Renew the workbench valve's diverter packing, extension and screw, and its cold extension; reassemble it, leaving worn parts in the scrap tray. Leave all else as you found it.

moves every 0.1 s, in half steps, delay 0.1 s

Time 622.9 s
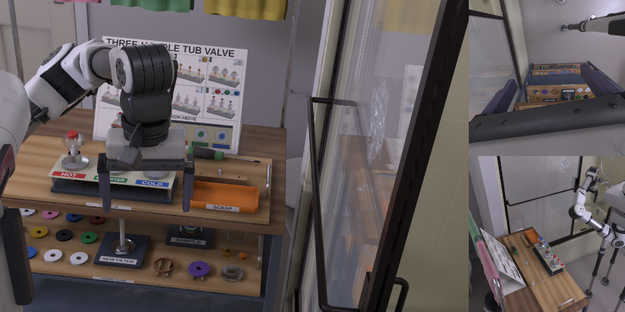C531 R475635433501600500401501490110e429611504

hold
R500496500
R500482500e500482500
R500466500e500466500
R500454500e500456500
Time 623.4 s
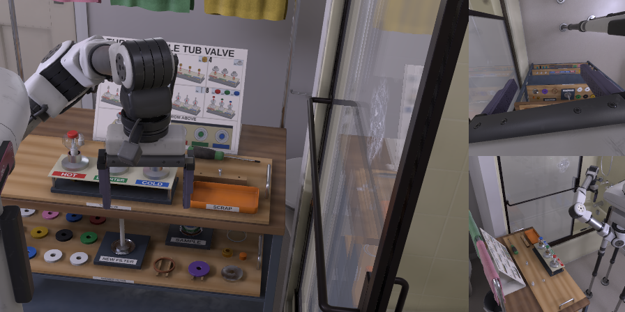C531 R475631433501600500401501490110e429607504

R500448500e498452496
R500452500e499454498
R500458500e500458500
R500460500e500460500
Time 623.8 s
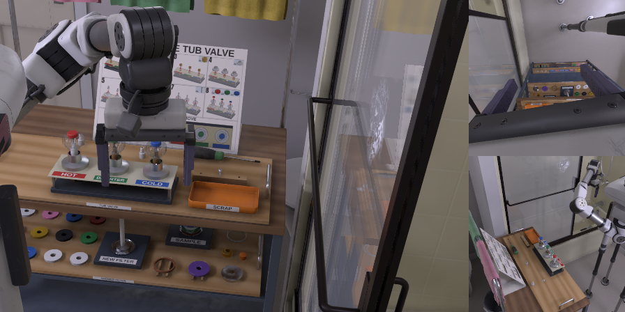C531 R475622433501600500401501490110e429599504

R500462500e500462500
R500462500e500462500
R500468500e501464502
R500480500e502470504
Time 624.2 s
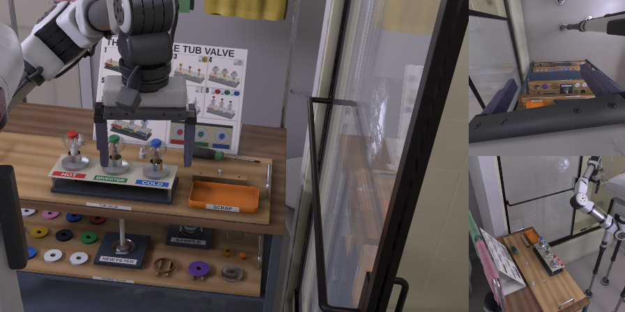C531 R475613434501600500401501490110e429591504

hold
hold
hold
hold
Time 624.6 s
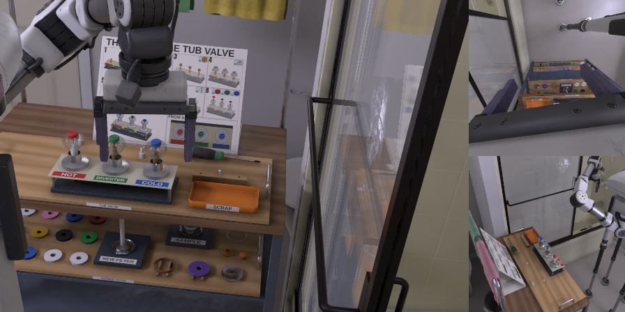C531 R475612434501600500401501490110e429587505

hold
R500498500 B501498500
B506491498
B514482496
B520473495
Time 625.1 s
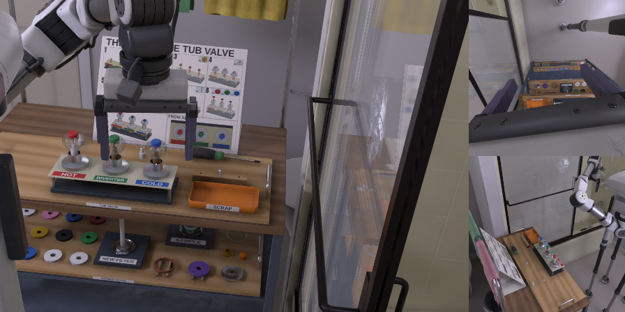C531 R476611434501600500401501490110e431587505

B524468494
B524467494
B521471495
B516478496
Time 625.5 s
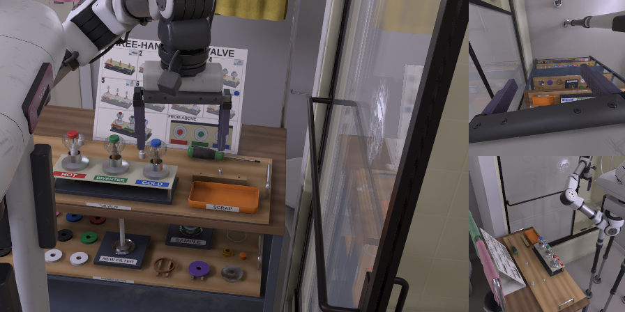C531 R489612444501600500400501492110e444587515

B509488498
hold
hold
hold
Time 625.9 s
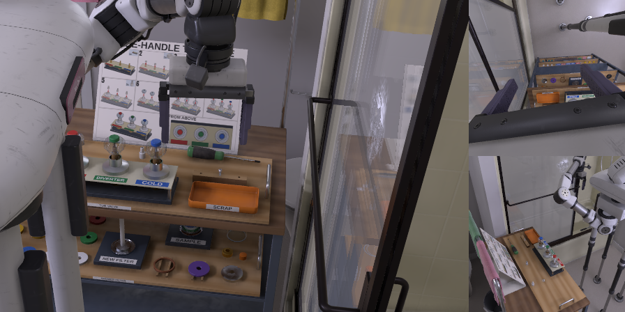C531 R495612448500600499400500492110e451587520

hold
hold
hold
hold
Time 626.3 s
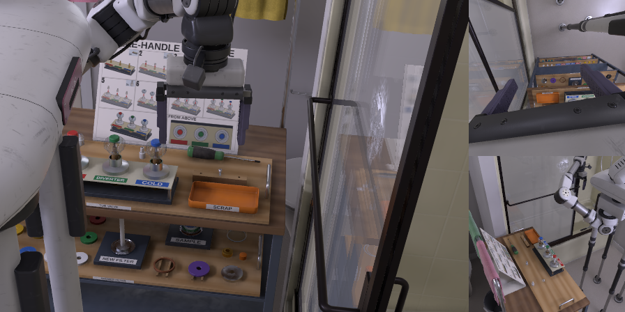C531 R495611448501600500400501492110e451587520

R490510521500500500496
R477520545500502500491
R466528566
R457534577500504500485
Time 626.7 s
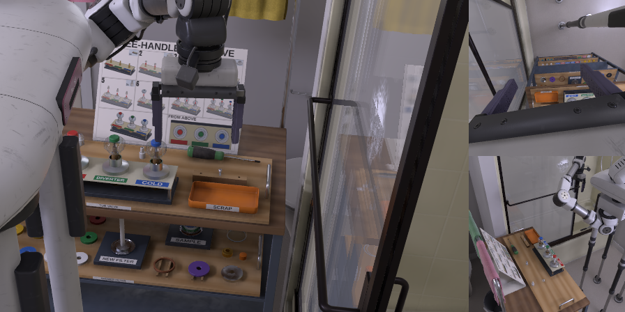C531 R491614454501600500400501493107e448589524

R457538584
R456538586501504502494e429542564
R453538586e408522557
R453538586501504502494e397516549
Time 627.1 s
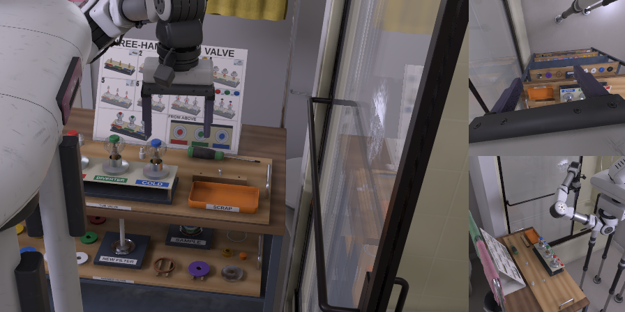C531 R481623475501600499400501496089e429599542

R455538585e392514540
R455538585500502500494e391516532
R455538585500504500500e384508522
R455538585500504500494e385508512
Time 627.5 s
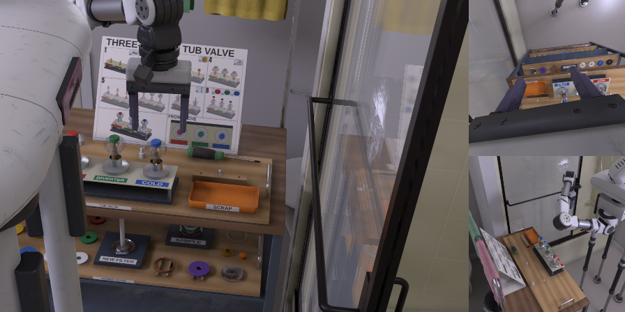C531 R471632493501600500400501499077e405602549

R455538585501502502500e388508504
R455538585501502502494e396512498
R456538586500504500500e400514491
R455538585500504500495e407516488
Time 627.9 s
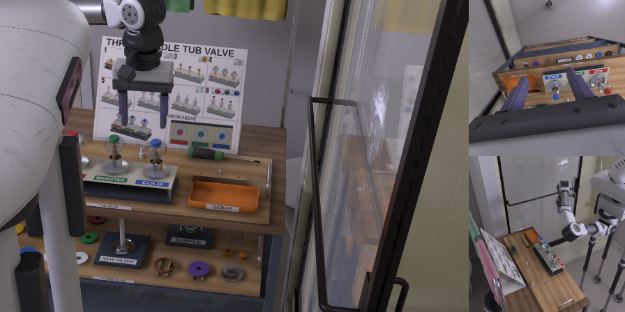C531 R462640512501600500400501501065e382605549

R455538585e412510481
R455538585500504500494e420510477
R456536586e431526483
R456536586500504500494e439522481
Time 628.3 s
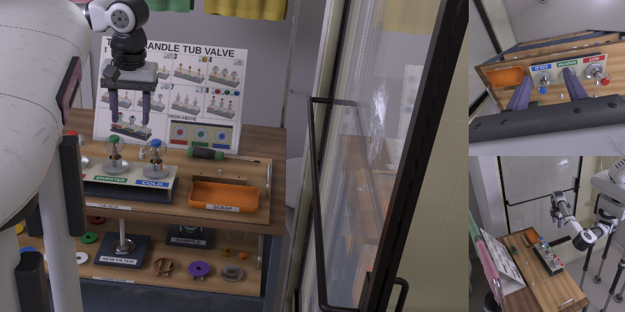C531 R453648529501600500400501504054e367607546

R455538585e444524481
R455538585503502501494e450516480
R456536582503504501500e457514481
R458534578
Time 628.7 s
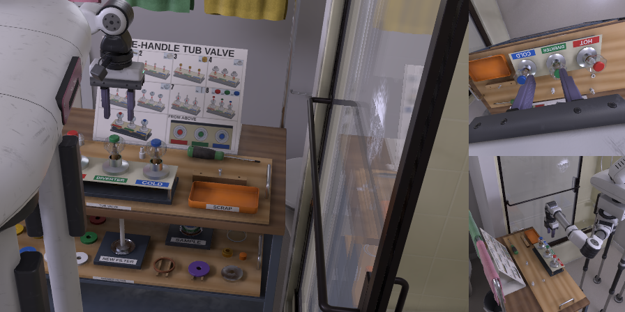C531 R444656547500600500400500506042e355612542

R467526561500502500500
R478518542
R490510521
R498502505500500500497
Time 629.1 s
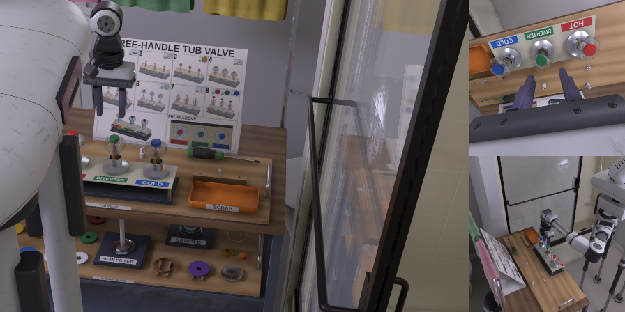C531 R437661559500600500400500507042e350617540

R500498500500500500497
R500500500500500500497
R500500500502500499497
hold
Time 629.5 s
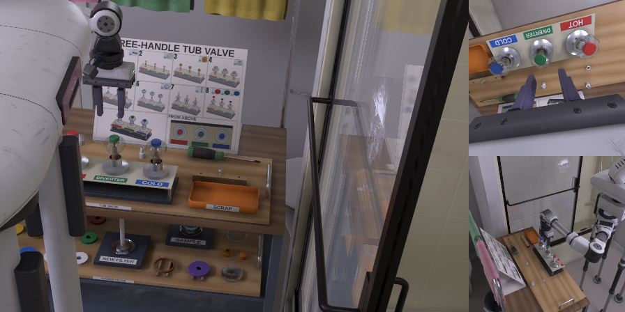C531 R437661559500600500400500507039e349617540

hold
hold
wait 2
R504516494
R507534488
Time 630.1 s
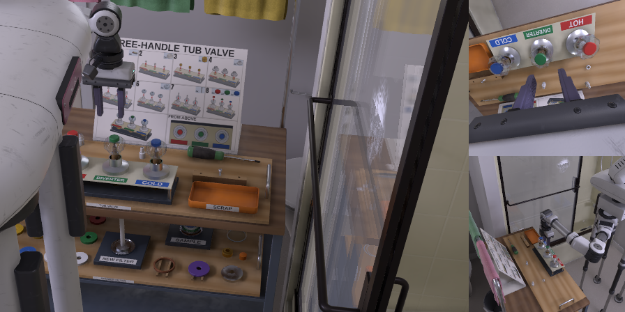C531 R438662559501600500400501507039e349618540

R511546481
R510552479
R506546486
R502532495
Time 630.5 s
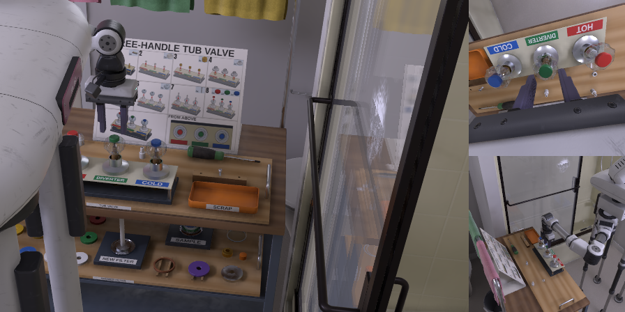C531 R439672555501600500400501507039e350622541

R502518499
hold
R500500500
R500498500501500502477
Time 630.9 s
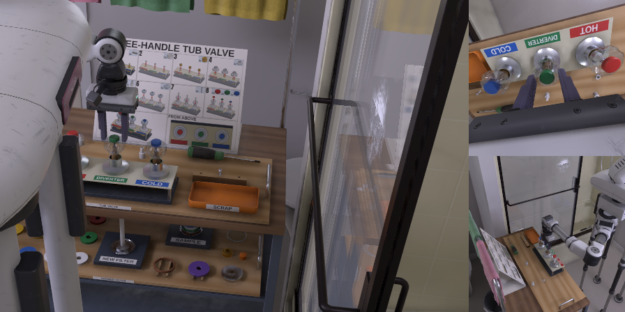C531 R440675555501600500400501507039e350623541

hold
R500500500
hold
hold
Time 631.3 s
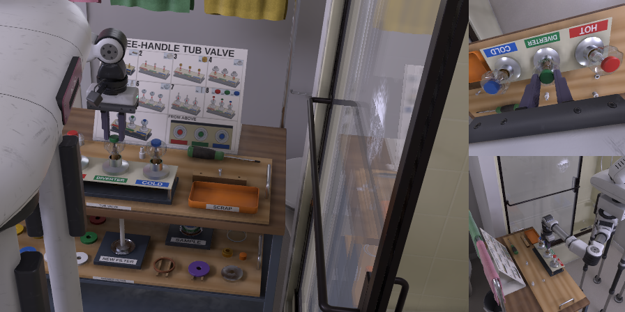C531 R440675555500600501400500507024e350623541

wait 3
R500492500498500501490
R500484500
R500480500500500500500
R498478501
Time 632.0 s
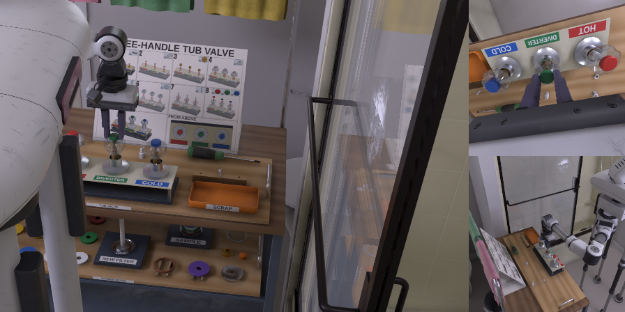C531 R440673555500600500400500507023e350622541

R496474511
R497474526
R496496551
R491524573
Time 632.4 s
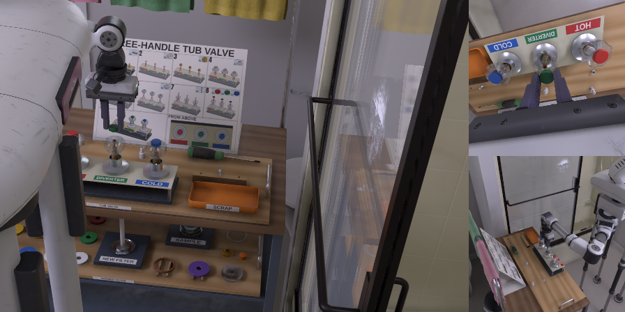C531 R439668558500600500400500507023e350620541

R489540586
R490542588
R491546585
R491552580502500499500
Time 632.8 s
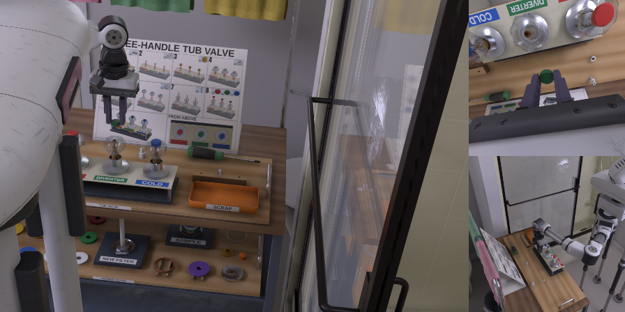C531 R437675575500600499400500507023e353624543

R492566571
R492576557
R494582538
R498580523
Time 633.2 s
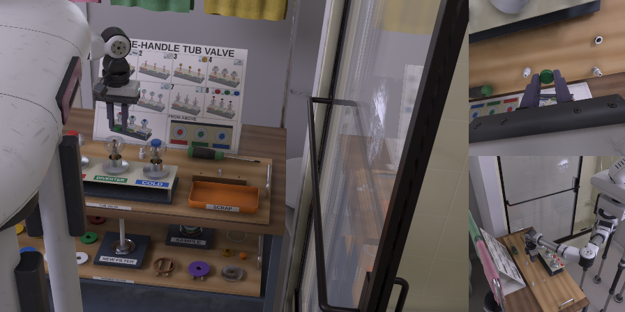C531 R436688590500600499400500507023e356631546

R499566512
R500546504
R500524500
hold
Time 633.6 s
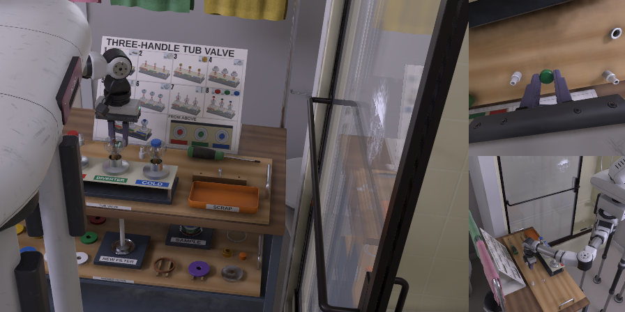C531 R435702593500600500400500508023e357638546

hold
hold
hold
R500514500
R500526500
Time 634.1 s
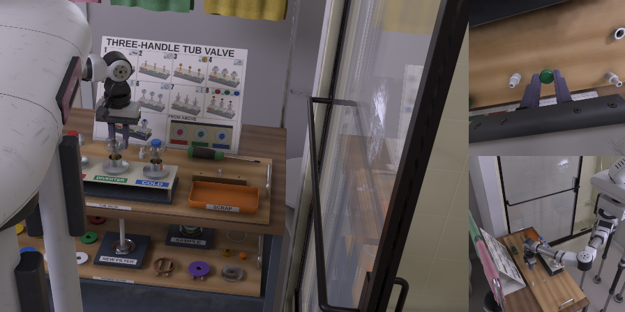C531 R435703593500600500400500508023e357638546

R500528500
R500520500
R500510500
hold
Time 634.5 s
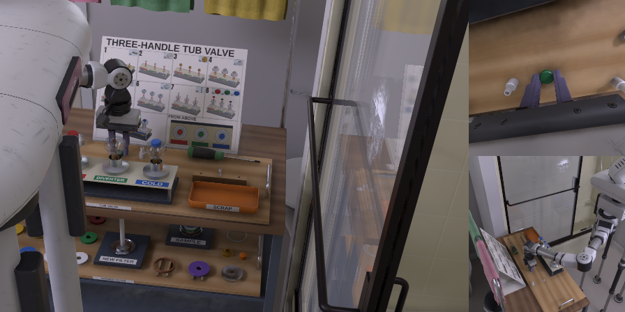C531 R435708593500600500400500508023e358641546

hold
R500502500500500500510
hold
hold
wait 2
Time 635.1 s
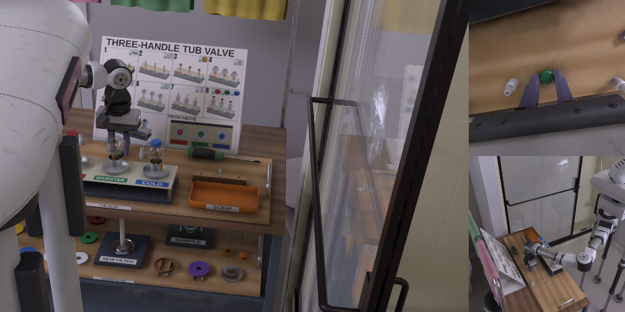C531 R435709593500600500400500508032e358641546

hold
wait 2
R500476500
R500448500
R500422500e498466501
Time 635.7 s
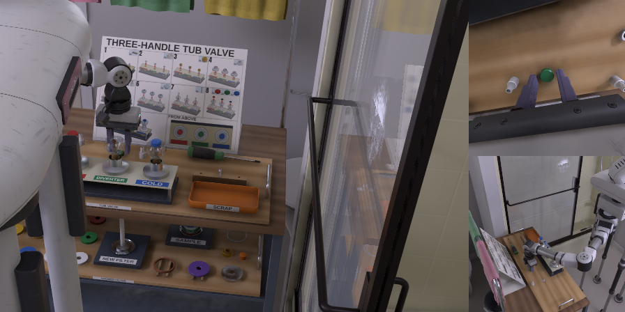C531 R435705593500600500400500508033e357640546

R502410495e500462500
R512404483
R523408471498500501503
R537424453
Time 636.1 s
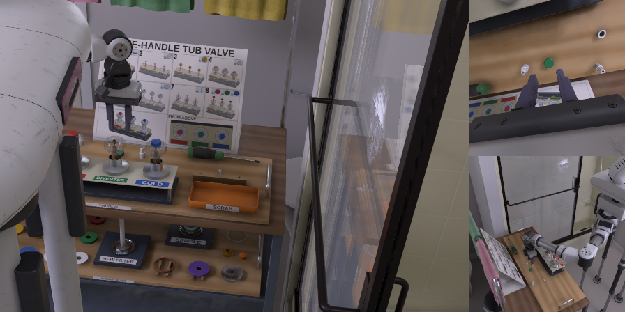C531 R437686591500600500400500507033e357631546

R546440439500500500500
R554458429
R560470422
R560476419
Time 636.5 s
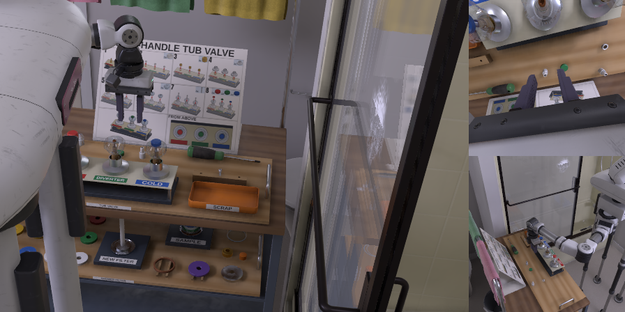C531 R449673575500600501400500507036e362623548

R560478422498500501503
R557478425
R554480429
R541484444
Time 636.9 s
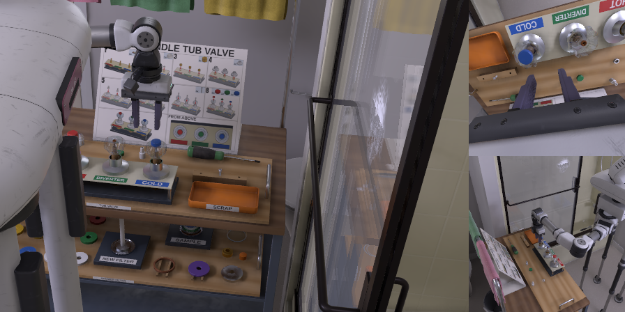C531 R461669558500600500400500507039e371618550

R528488462
R514494480
hold
hold
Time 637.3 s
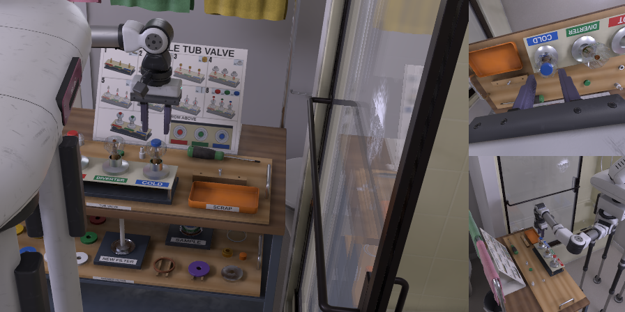C531 R465667553500600500400500507039e374617551

hold
hold
R500518500
R500534500
R500538500
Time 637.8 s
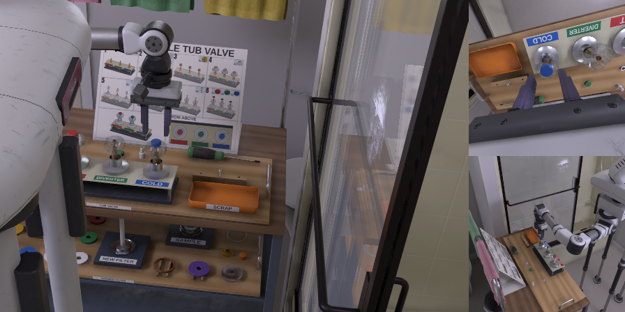C531 R465669553500600500400500507039e374618551

R500532500
R500518500
hold
hold
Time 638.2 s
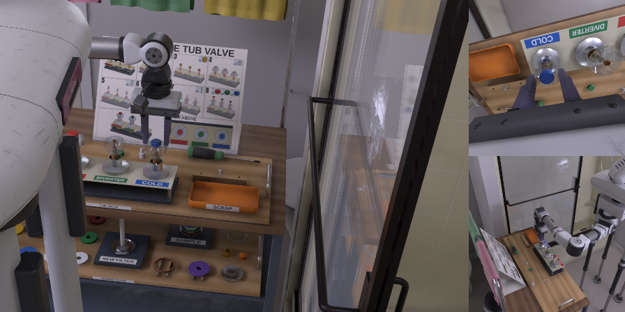C531 R465675553500600500400500507039e374621551

R500500500502500499477
hold
R500500500500500500500
hold
hold
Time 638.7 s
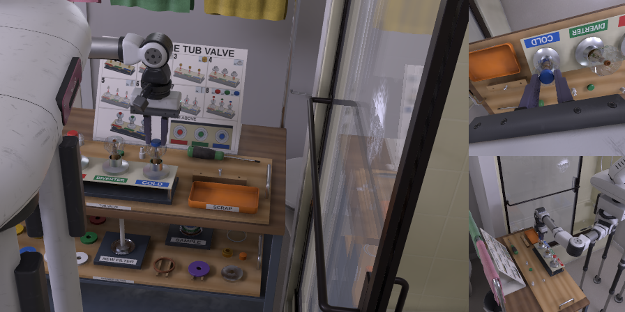C531 R465675553500600500400500507024e374621551

hold
hold
R500500500500500500490
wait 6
R500492500
R500482500
R500478500
R500478500
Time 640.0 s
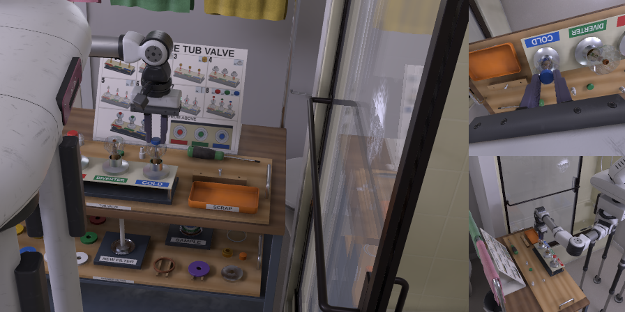C531 R465673553500600500400500507023e374620551

R502468504500498500500
R505460511500494500500
R516480528500482500500
R525512546500472500500
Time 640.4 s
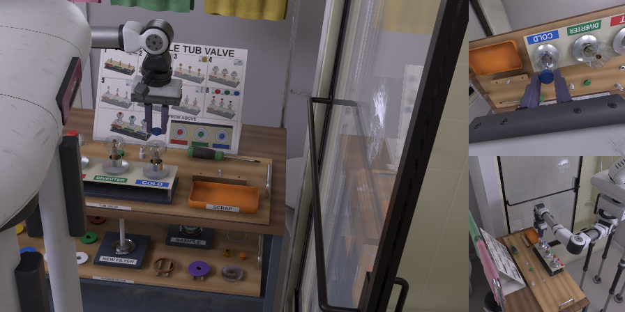C531 R465666554500600500400500505023e375617551

R527538556500466500500
R528548557500466500500
R530554557502466499500e530534512
R529560555502466499500e532536511
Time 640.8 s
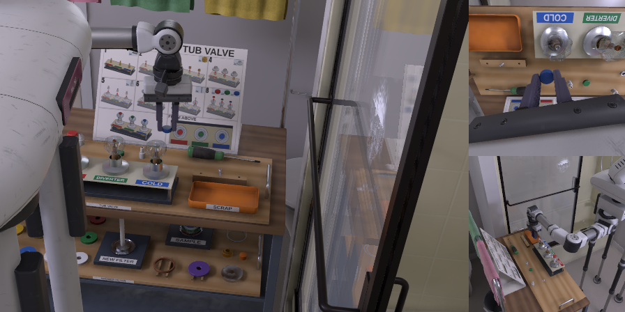C531 R471672565500600499402500482023e381619553

R525572550502470499500
R520584541502476499500
R514588529502484499500
R508586516500490500500
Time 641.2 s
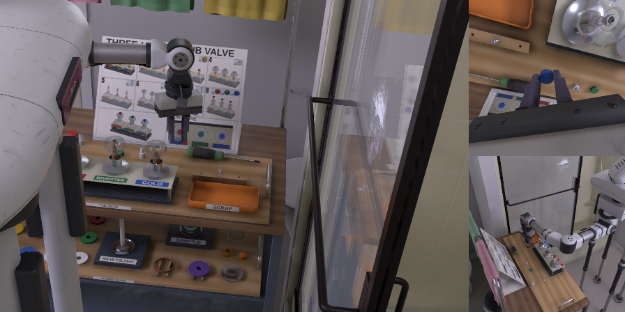C531 R477688575500600500408500461023e388627555

R504568507
R501548502502498499500
R500524500
hold
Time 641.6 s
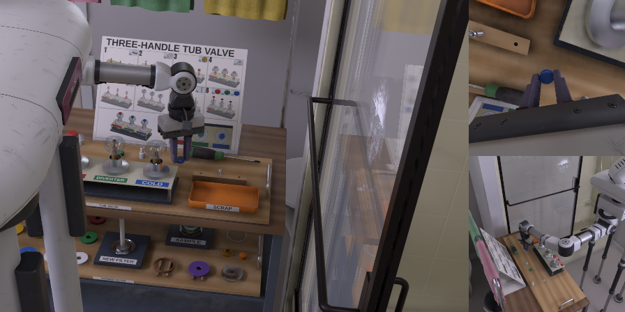C531 R478703577500600500410500456023e390635555

hold
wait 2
R498514501
R499526503
R499528503
